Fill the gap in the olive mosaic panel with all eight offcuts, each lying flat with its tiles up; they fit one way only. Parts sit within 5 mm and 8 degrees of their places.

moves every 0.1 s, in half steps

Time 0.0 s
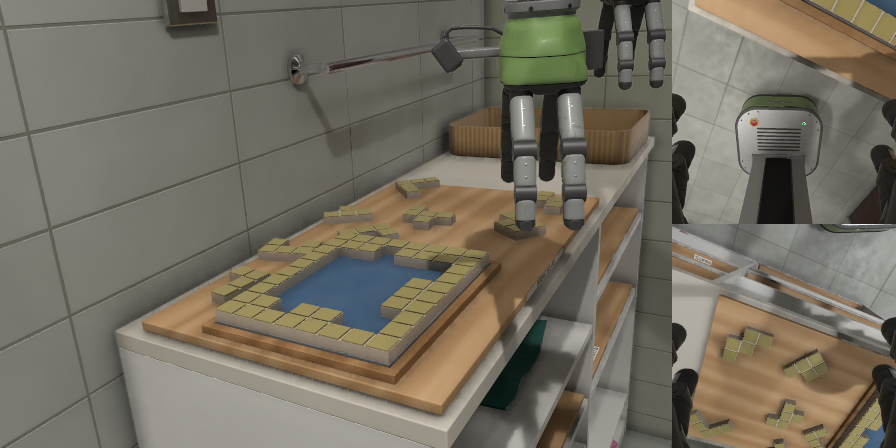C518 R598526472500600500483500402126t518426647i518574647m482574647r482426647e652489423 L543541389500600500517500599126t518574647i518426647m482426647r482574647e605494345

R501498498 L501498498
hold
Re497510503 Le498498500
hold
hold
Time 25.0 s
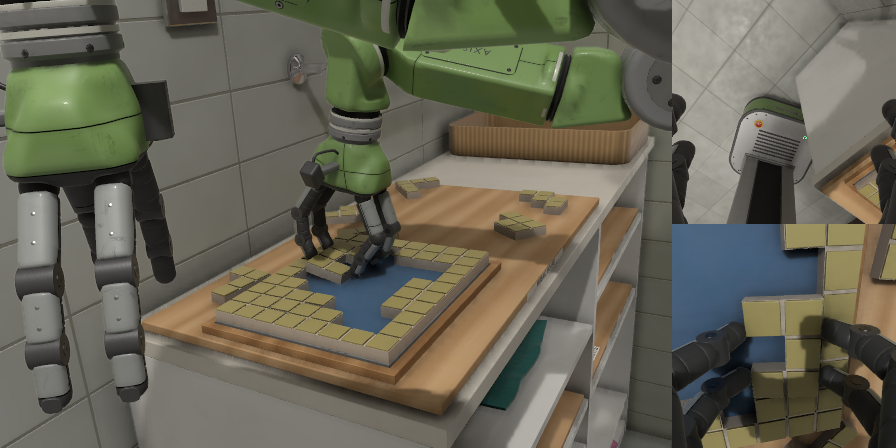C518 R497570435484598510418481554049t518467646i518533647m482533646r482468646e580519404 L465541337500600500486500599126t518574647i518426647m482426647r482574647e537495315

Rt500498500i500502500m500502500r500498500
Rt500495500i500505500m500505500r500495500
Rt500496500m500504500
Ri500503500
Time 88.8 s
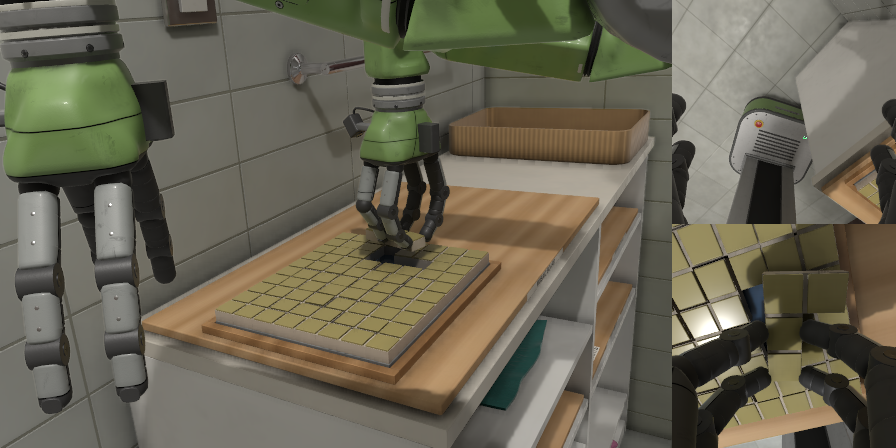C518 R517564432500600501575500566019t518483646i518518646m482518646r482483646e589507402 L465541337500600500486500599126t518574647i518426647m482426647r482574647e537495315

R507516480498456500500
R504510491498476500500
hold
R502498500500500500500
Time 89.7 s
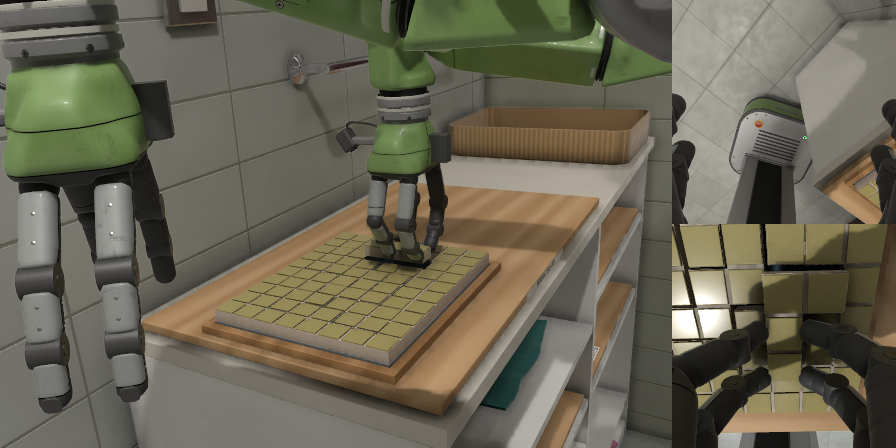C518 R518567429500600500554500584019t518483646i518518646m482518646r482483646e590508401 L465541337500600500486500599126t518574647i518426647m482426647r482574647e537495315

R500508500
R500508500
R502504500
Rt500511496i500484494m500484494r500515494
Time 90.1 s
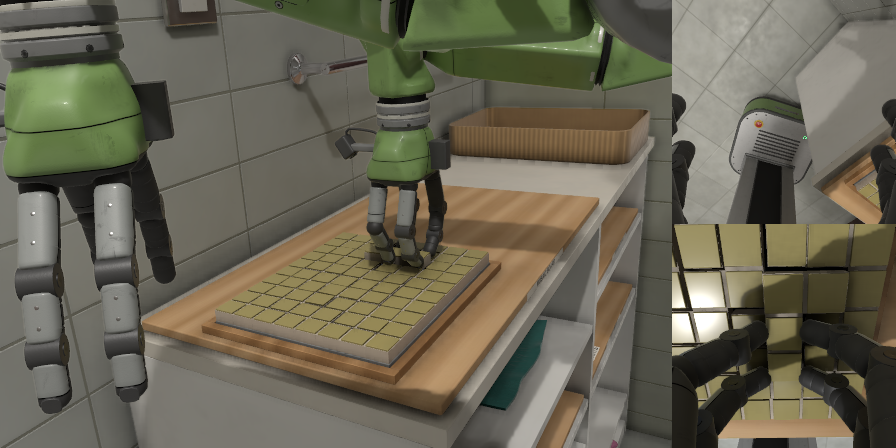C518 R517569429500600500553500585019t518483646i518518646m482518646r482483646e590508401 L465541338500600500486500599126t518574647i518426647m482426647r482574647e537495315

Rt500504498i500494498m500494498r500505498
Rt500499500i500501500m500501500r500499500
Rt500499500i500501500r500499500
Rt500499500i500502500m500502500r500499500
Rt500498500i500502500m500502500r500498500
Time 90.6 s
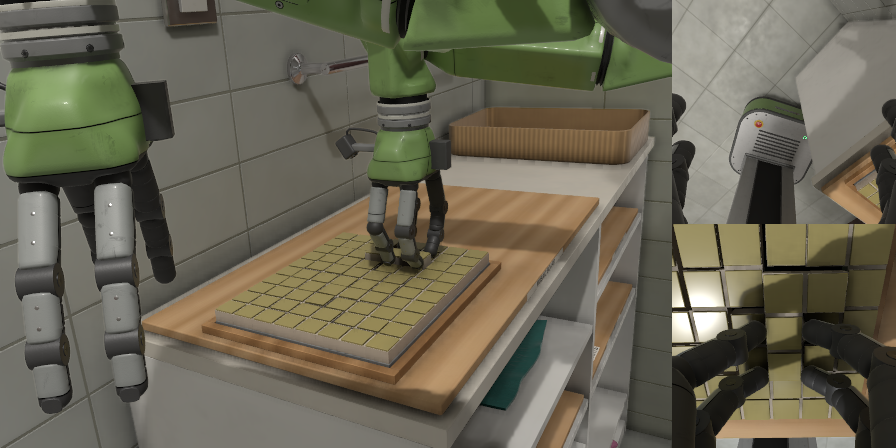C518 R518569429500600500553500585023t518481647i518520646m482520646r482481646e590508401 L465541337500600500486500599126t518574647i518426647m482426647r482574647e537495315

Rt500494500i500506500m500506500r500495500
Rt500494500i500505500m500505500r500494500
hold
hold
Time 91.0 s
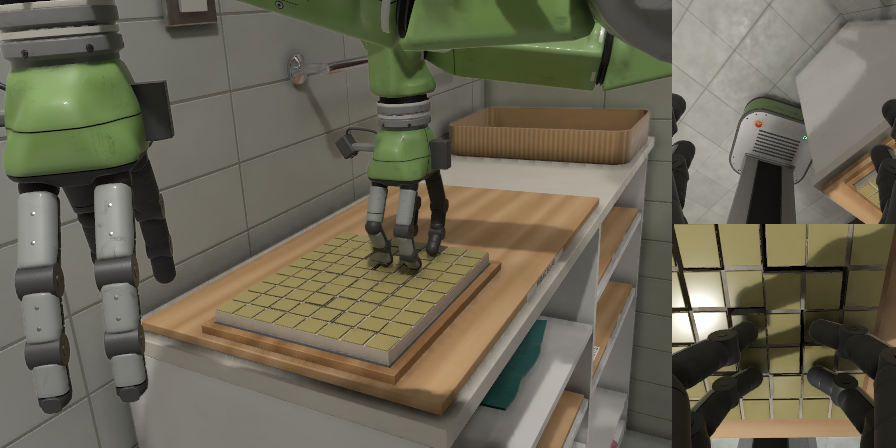C518 R518568429500600500553500585034t518475647i518525646m482525647r482475646e590508401 L465541337500600500486500599126t518574647i518426647m482426647r482574647e537495315

R502496500t500498500i500502500m500502500r500497500
R502482500t500492500i500507500m500508500r500492500
R502464501502504500500t500487500i500512500m500513500r500488500
R506446509502510500500i500511500
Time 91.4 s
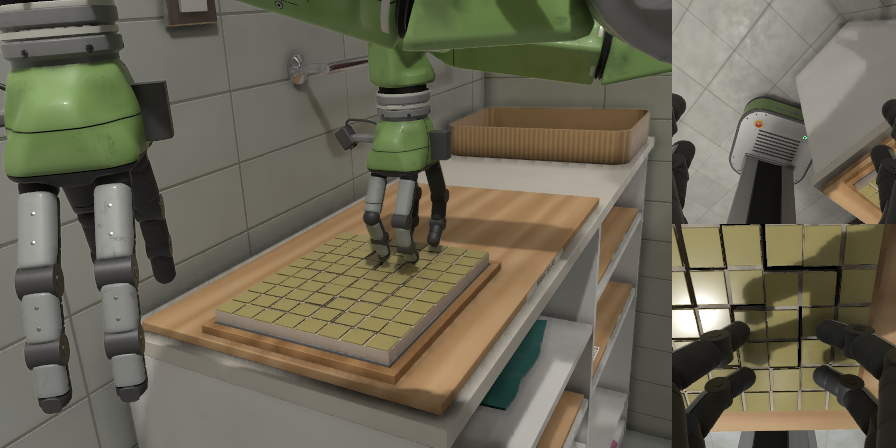C518 R518565429500600500554500584047t518468647i518531646m482531647r482469647e590507401 L465541338500600500486500599126t518574647i518426647m482426647r482574647e537495315

R511438520500518500500t500494500r500493500
R519444547500528500500
R530458573500534500500
R539478592500534500500
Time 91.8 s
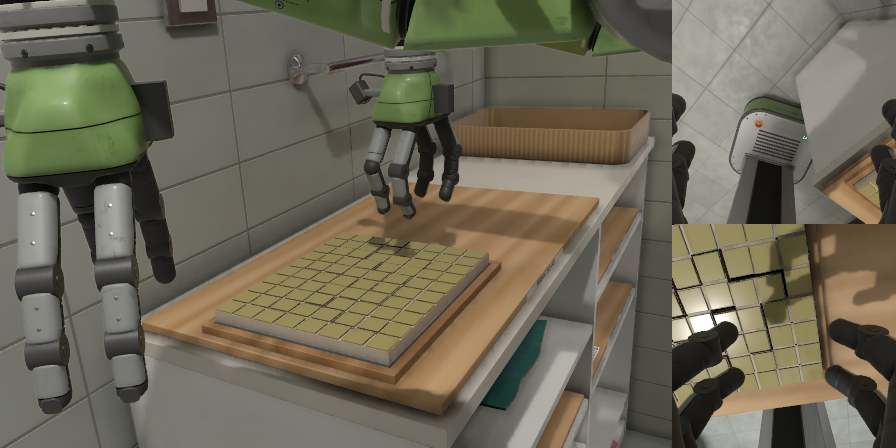C518 R522553439499600500569500572060t518462647i518538646m482538646r482462647e589503403 L465541337500600500486500599126t518574647i518426647m482426647r482574647e537495315

R543492601500532498500
R542500599500528498500
R538500590500524500500
R529500567502516500500
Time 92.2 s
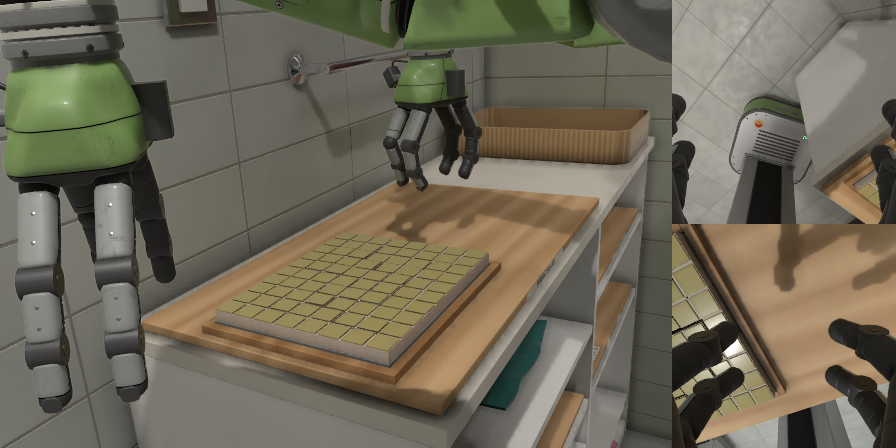C518 R530552460499600499583501555060t518462647i518538646m482538646r482462647e586502408 L465541338500600500486500599126t518574647i518426647m482426647r482574647e537495315

R521500544
R511498522502502500500
hold
hold
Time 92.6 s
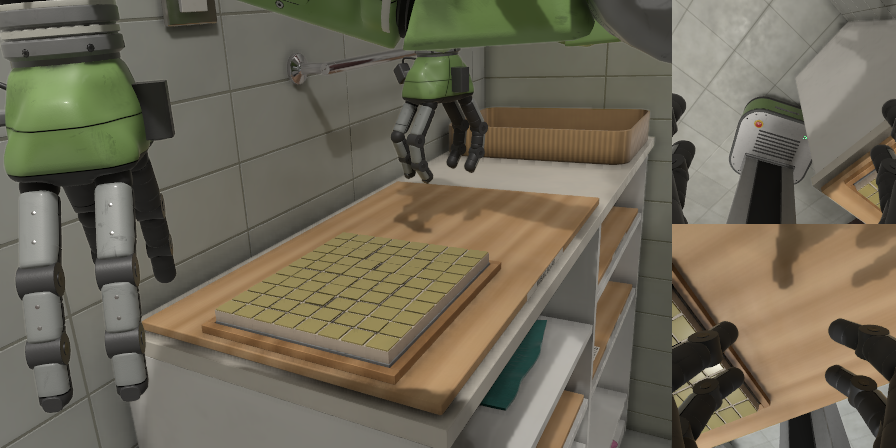C518 R533552466500600500585501552060t518462647i518538646m482538646r482462647e585502410 L465541338500600500486500599126t518574647i518426647m482426647r482574647e537495315

hold
hold
hold
hold
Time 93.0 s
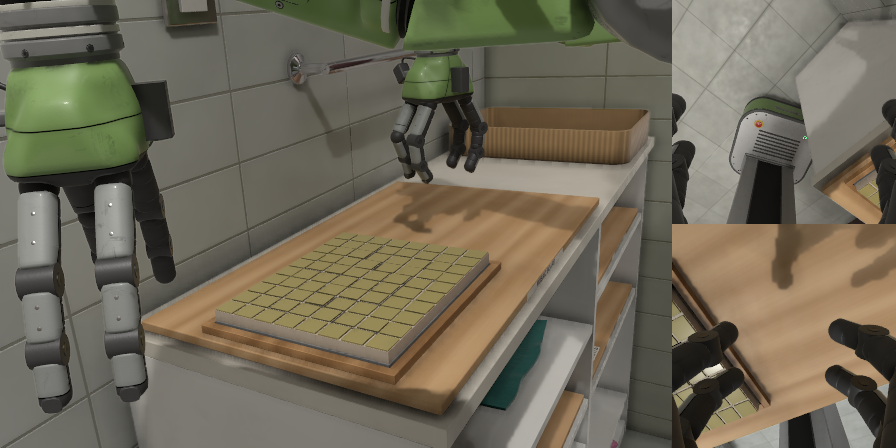C518 R533552466500600500585500552060t518462647i518538646m482538646r482462647e585502410 L465541338500600500486500599126t518574647i518426647m482426647r482574647e537495315

hold
hold
hold
hold
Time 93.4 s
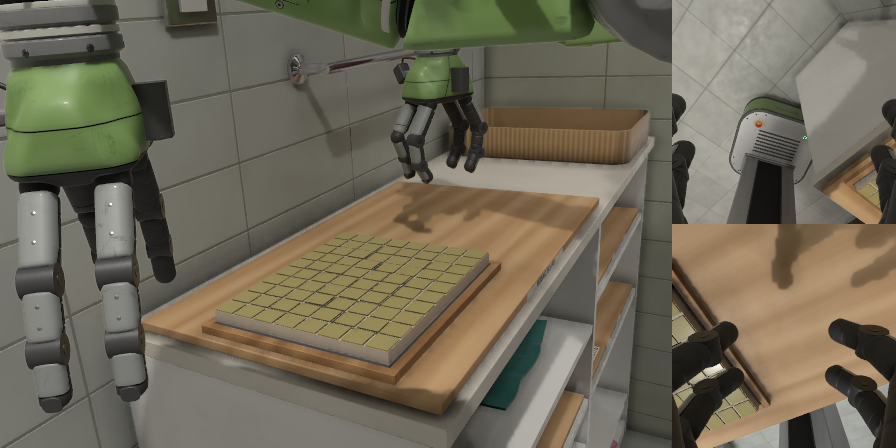C518 R533552466500600500585500552060t518462647i518538646m482538646r482462647e585502410 L465541338500600500486500599126t518574647i518426647m482426647r482574647e537495315

done
